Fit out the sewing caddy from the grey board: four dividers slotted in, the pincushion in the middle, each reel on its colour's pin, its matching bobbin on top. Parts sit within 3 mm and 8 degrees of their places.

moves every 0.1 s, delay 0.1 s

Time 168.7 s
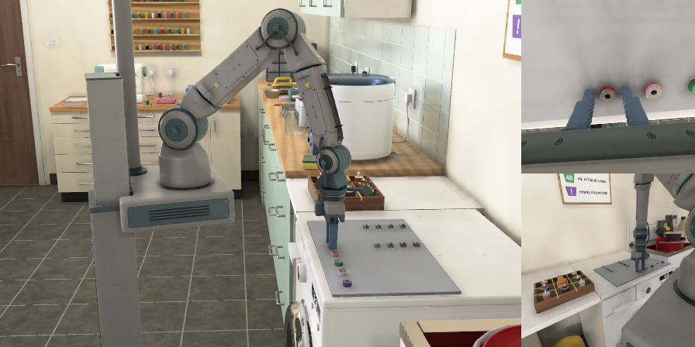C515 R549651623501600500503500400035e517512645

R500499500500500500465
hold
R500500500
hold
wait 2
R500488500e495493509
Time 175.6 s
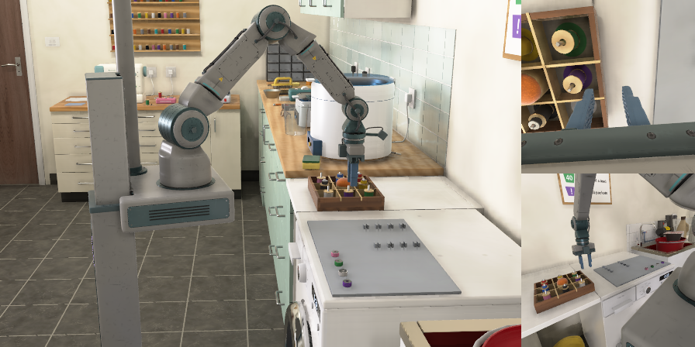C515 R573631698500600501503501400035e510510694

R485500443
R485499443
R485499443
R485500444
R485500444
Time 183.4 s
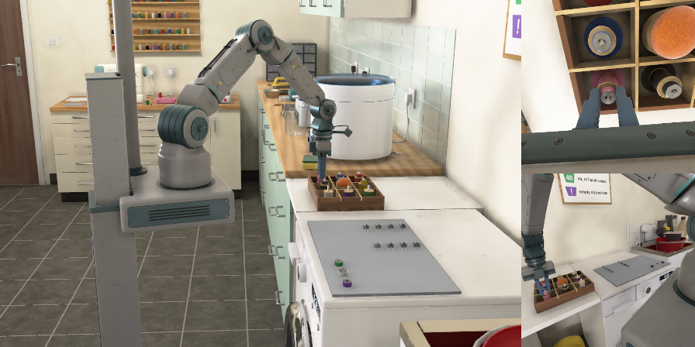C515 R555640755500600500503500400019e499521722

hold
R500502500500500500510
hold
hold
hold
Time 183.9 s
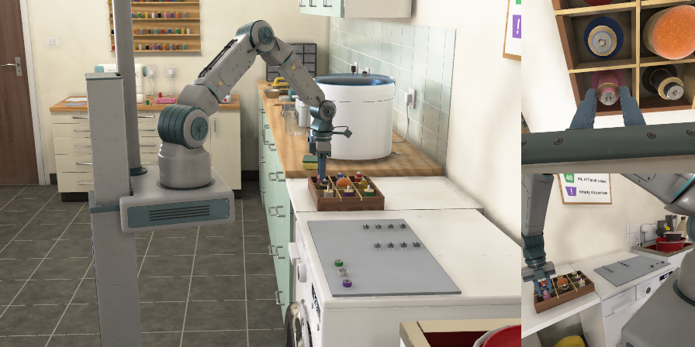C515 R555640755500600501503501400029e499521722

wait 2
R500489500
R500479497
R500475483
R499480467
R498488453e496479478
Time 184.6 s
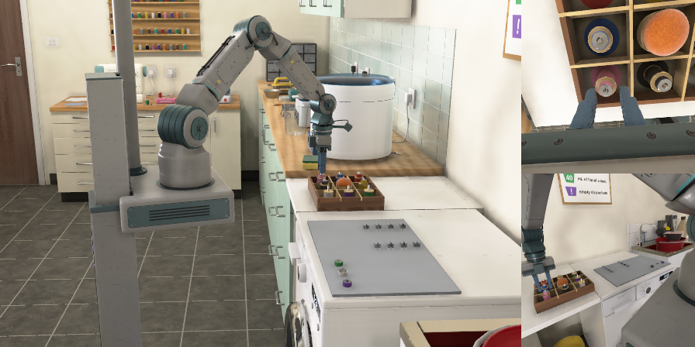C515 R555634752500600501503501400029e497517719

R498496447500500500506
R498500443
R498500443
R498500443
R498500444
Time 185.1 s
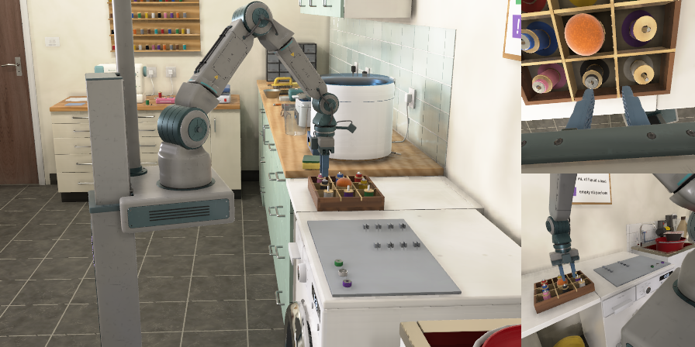C515 R554631726500600501503501400035e497507706

R498500444
R498499444
R498499444
R497500444
R498500444
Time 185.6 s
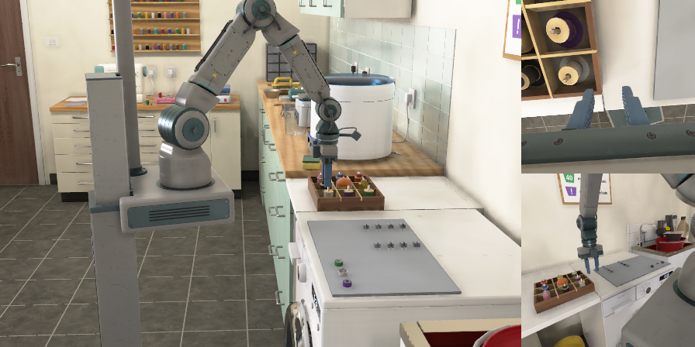C515 R553631696501600501503501400035e500501691

R498500444
R498499444
R498500444
R498500444
R498500444
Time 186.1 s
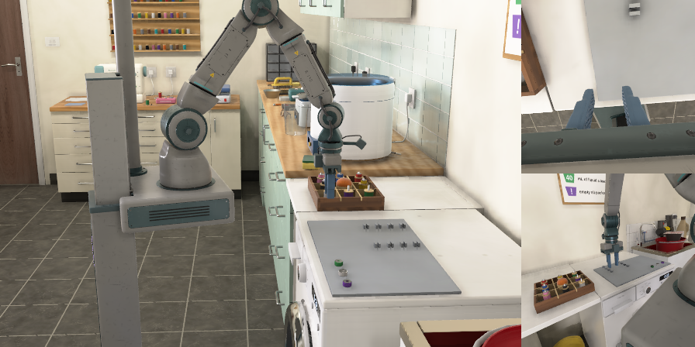C515 R552630667501600501503501400035e502499675

R498499444
R498499444
R498500444
R499500444e506505474
R499500444
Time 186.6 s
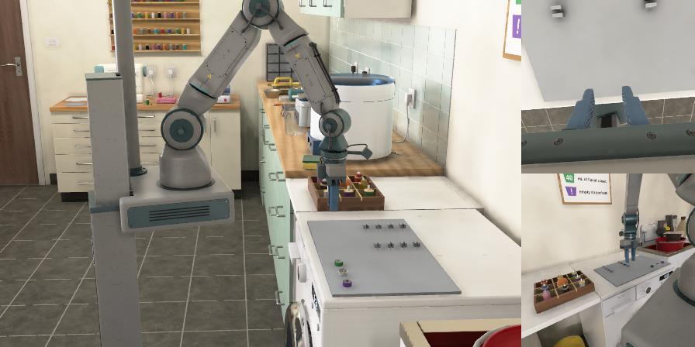C515 R551630638501600501503501400035e504500659

R499499444
R498500444
R498500444
R498502446
R498506450
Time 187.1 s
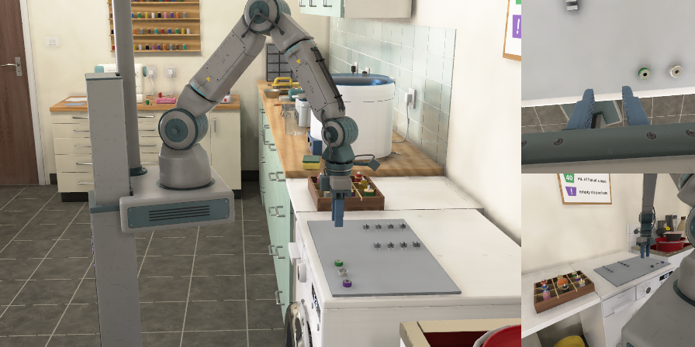C515 R551630609501600501503501400035e507503644

R499518468
R500528487499500500500
R501529499
R501521501
R499511500
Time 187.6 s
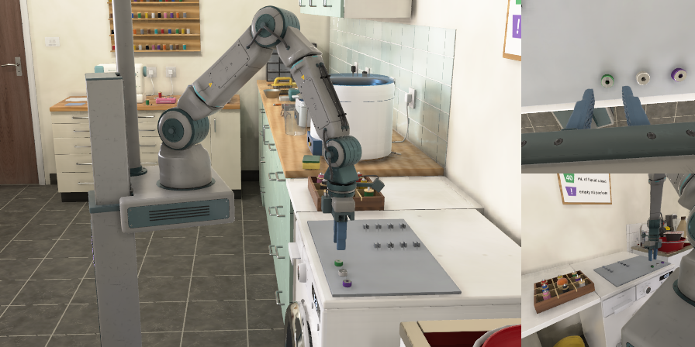C515 R550640595500600500503500400035e512511633

hold
R500500501
hold
hold
hold
R500508500
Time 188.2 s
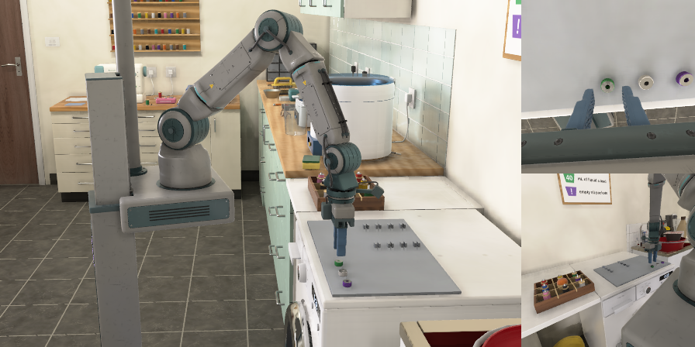C515 R550643595501600500503500400035e513513633

R500517500
R500520500
R500515500
R500508500
R500503500
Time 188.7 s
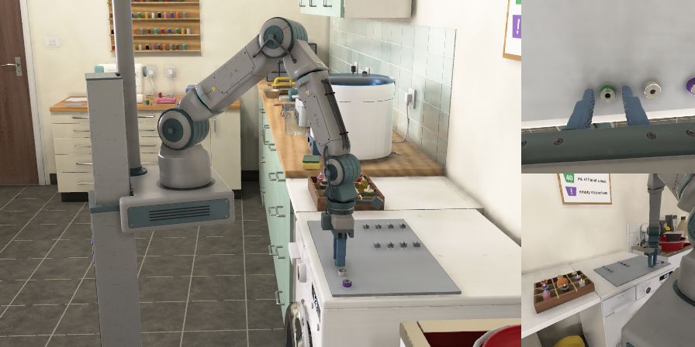C515 R550650595501600500503500400035e516517630

hold
R499500500500500500465
R500500500
hold
hold
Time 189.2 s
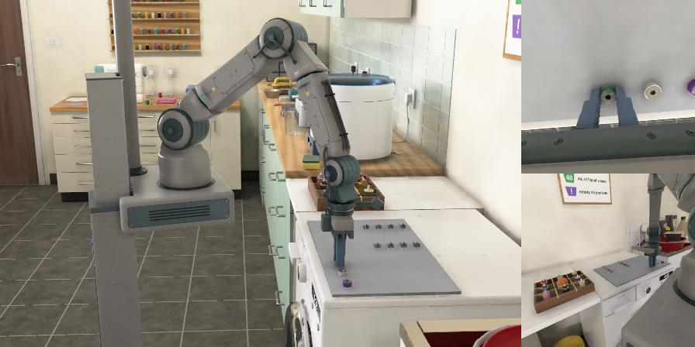C515 R550650595501600500503500400019e516518630

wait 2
R500490500
R500478501
R501464504
R503458510
R508461523
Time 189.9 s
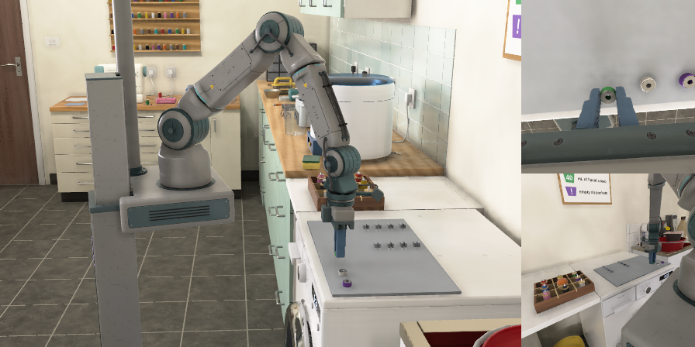C515 R550642595501600500503500400019e513513633

R511471536
R515484546
R516494550
R517500551e505498531
R517500551e505499531
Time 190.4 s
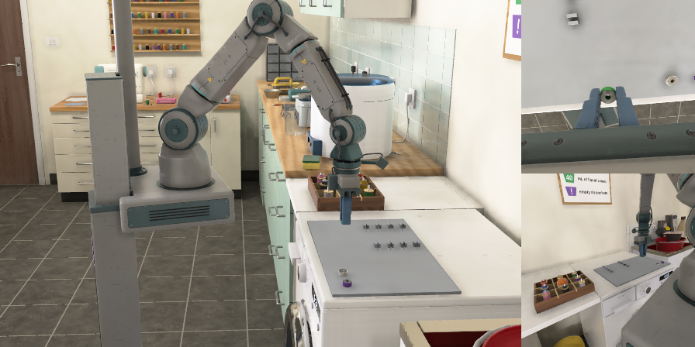C515 R556629614501600500503500400019e509504648

R517500552e504500530
R517500553e503501528
R517500552e503502528
R517500552e504503528
R517501552e504505528
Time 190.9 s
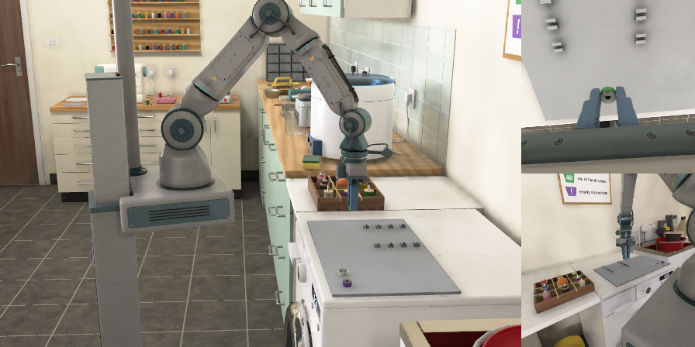C515 R565629641500600500503500400019e511504663

R516501552e503506527
R517500552e503507527
R517499552e503508527
R517500552e504509527
R517500552e503511527
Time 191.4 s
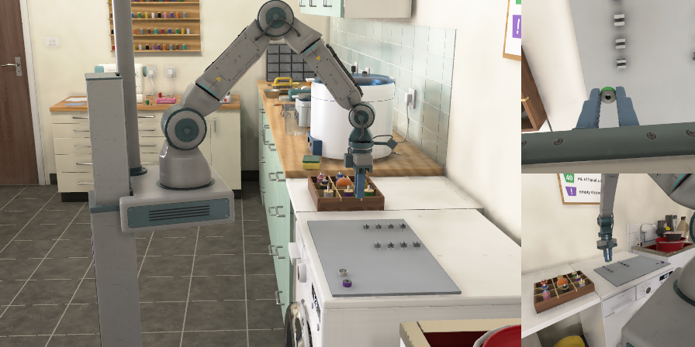C515 R574630668500600500503500400019e513508678

R517500552e504512527
R517500552e504513526
R517500551e504515525
R517501551e504517525
R516502549
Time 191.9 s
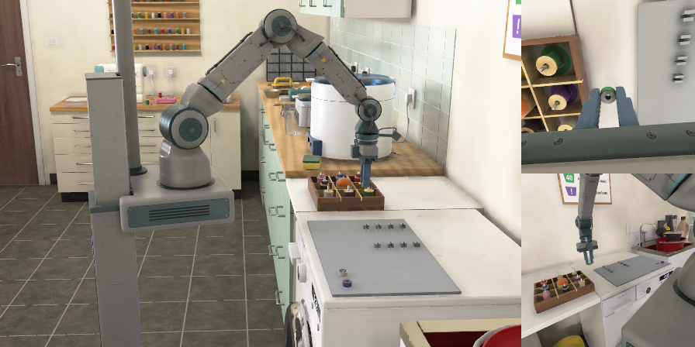C515 R582630695500600500503500400019e515514692

R514504545
R511508533
R507509522501499500500
R504506510
hold
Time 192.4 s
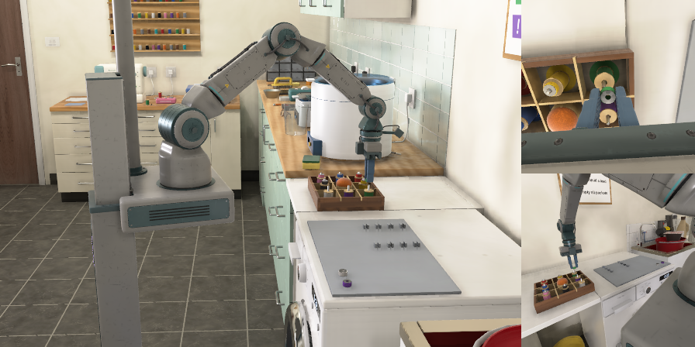C515 R589633716500600500504500400019e518524702

hold
hold
R500504500
R500508500
R500511499
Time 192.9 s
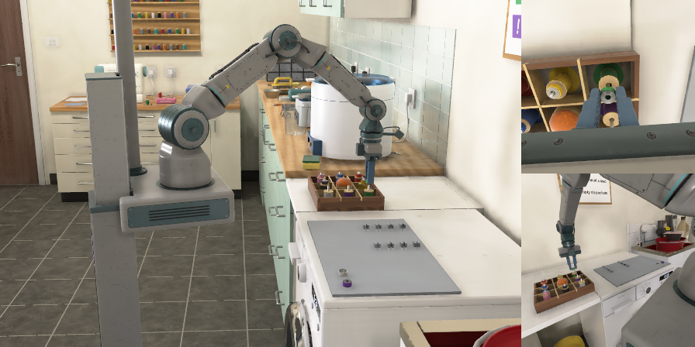C515 R589635716500600501504501400019e519524702

R500512499
R500513500
R500511500
R500506500
hold
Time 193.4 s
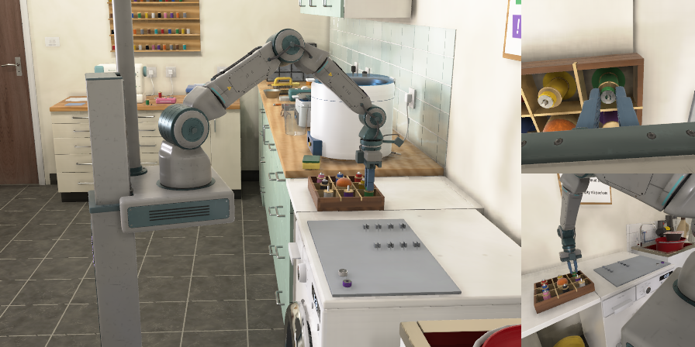C515 R589640716500600501504501400019e520527702

R500502499
hold
R500502499500500500510
hold
hold
hold
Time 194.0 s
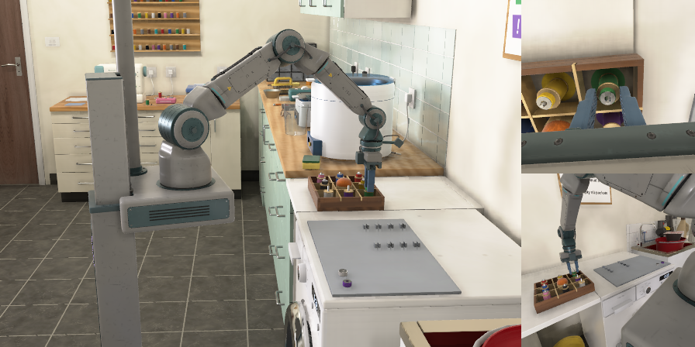C515 R589640716500600501504501400029e520527702

hold
hold
R500489500
R499479496
R494475481
R489480464
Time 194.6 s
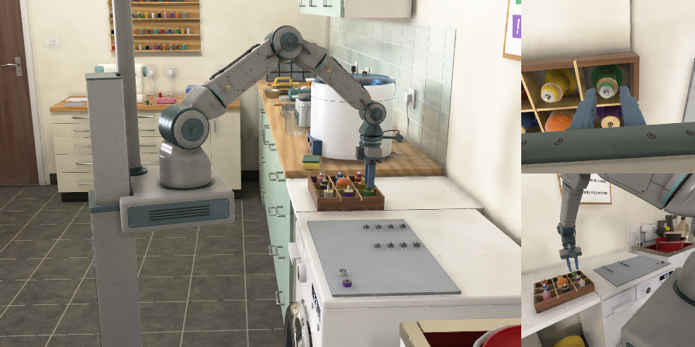C515 R589635715500600501504501400029e519525701

R487488452
R485495448500500500506
R484499446
R484500445
R484500445
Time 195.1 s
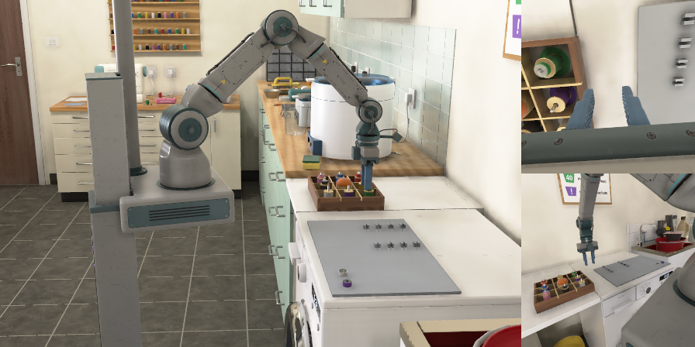C515 R581631689501600501504501400035e515514689

R484500445
R484499445
R484500445
R484500446e498494476
R484500446
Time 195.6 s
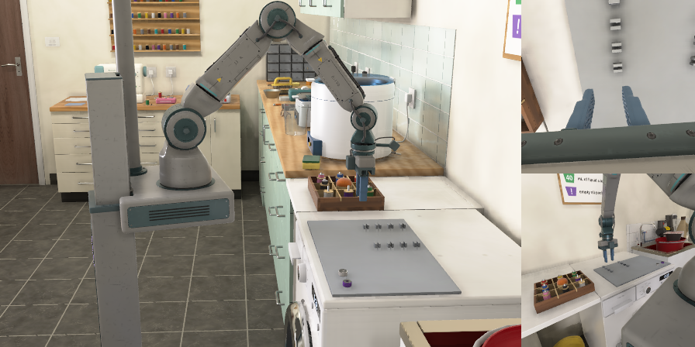C515 R573631661501600501504501400035e514508674

R485499446
R484500446
R484500446
R484500446
R485499446
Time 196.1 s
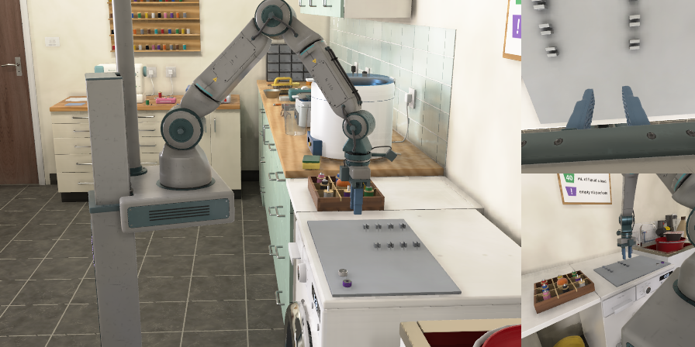C515 R565630632501600501504501400035e512506660

R485500445
R485500445
R484500446
R484500446
R484500446
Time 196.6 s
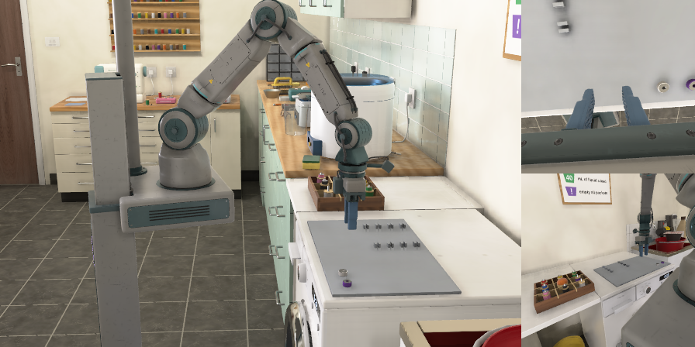C515 R557630604501600501504501400035e510507644

R485501446
R486505450
R491518466
R496529484
R499529496
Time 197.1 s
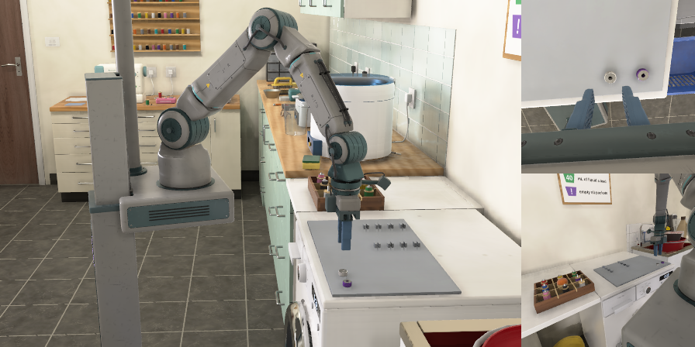C515 R551635581501600501504501400035e510512628

R500521499499501500500
R499511500
R500504501
hold
hold
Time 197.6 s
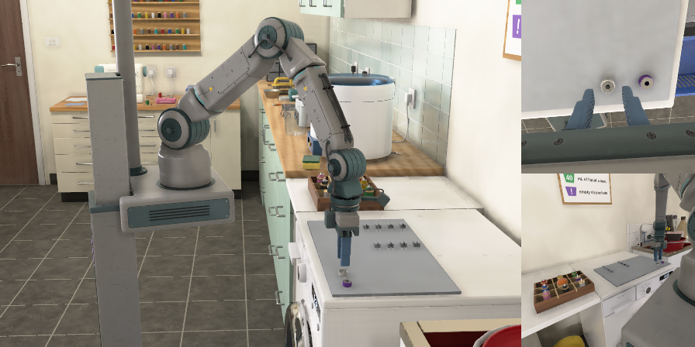C515 R551643581501600500503500400035e513517625

R500508500
R500516500
R500520500
R501516500
R500509501
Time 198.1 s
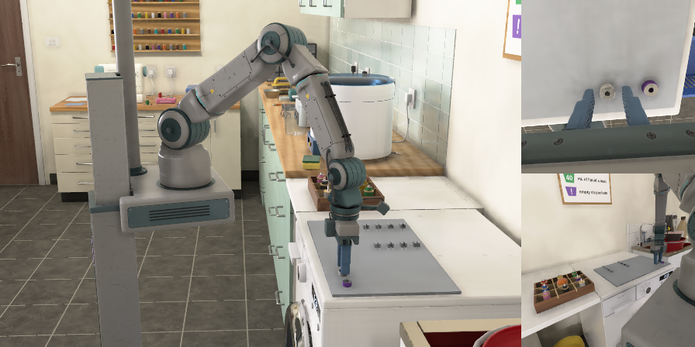C515 R551649580501600500503500400035e515520623

hold
hold
R500500500500500500465
hold
hold
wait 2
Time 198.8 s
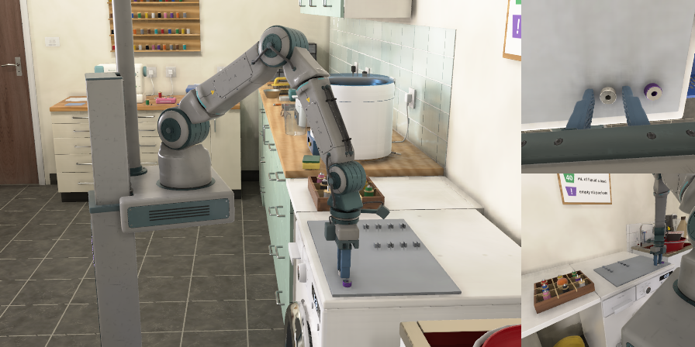C515 R551651581501600500503500400033e515522622

hold
hold
hold
R500489500
R500476501
R500462505e489477517
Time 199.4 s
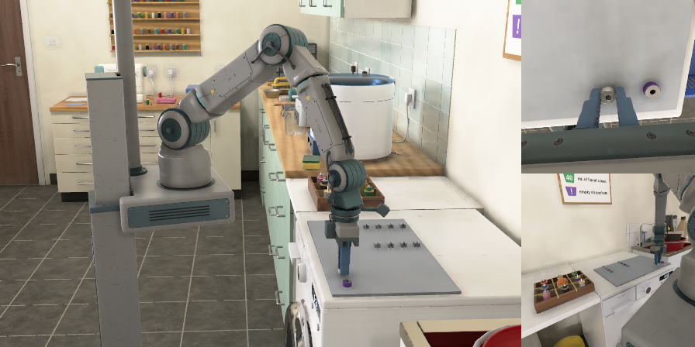C515 R551648581501600500503500400019e515521623

R500457513e487473523
R502462528e487473529
R502473542e489476532
R502486551e492481532
R502494555e495485531
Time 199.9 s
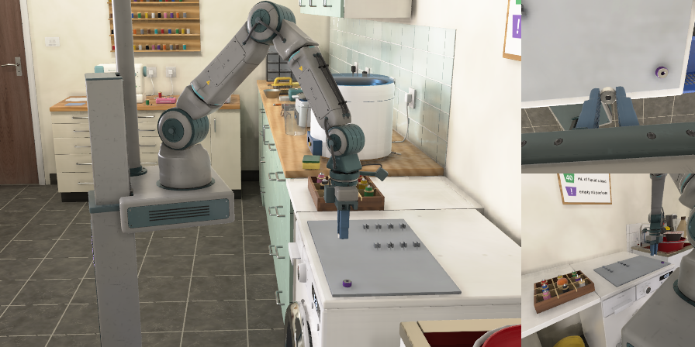C515 R552630594501600500503500400019e509508635

R503499557e497489531
R503500557e497491530
R503501557e497492530
R502500557e497493530
R503500557e496494530
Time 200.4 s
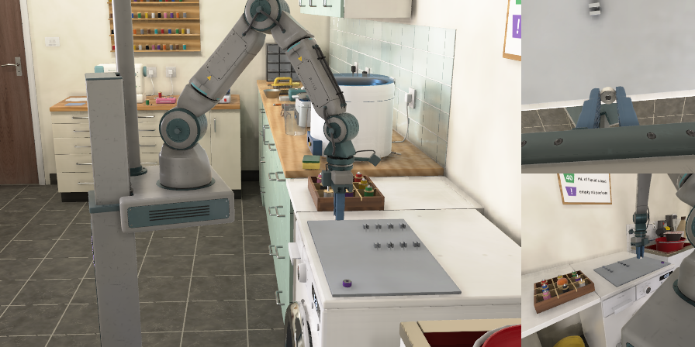C515 R553630626500600500503500400019e506501655

R503500557e496496530
R503501557e496497530
R502500557e496498529
R502500556e495499529
R503500556501499500500e495500529
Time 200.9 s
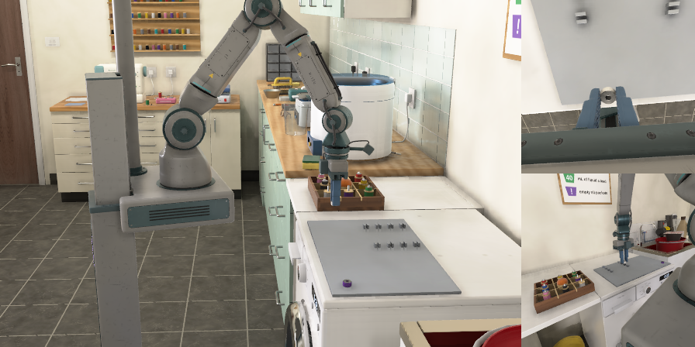C515 R554630656500600500503500400019e504499670

R503500557
R503500557
R503500557
R503500557
R503500557
